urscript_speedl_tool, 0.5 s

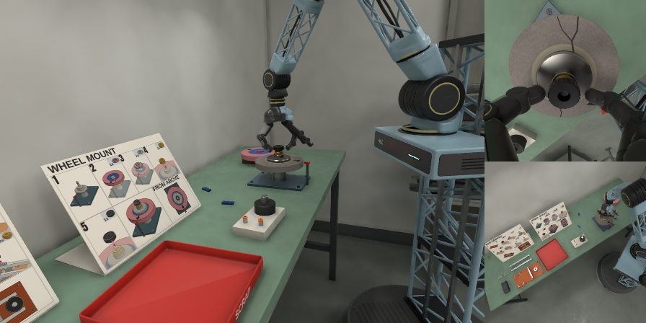R 135 292 1199, 1 100 -1, 97 -1 24, 56, tips 0 -41 164, 30 124 157, 0 39 166, -30 124 157. Camera 439, -2 27 96, 100 6 0

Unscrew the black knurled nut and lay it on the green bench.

speedl(in_tool([-0.002, -0.002, 0.000, 0.01, 0.00, 1.63]), a=5)
rq_move(161)
set_thumb([0.000, 0.000, 0.000])
set_index([0.000, 0.000, 0.000])
set_middle([0.000, 0.000, 0.000])
set_ring([0.000, 0.000, 0.000])
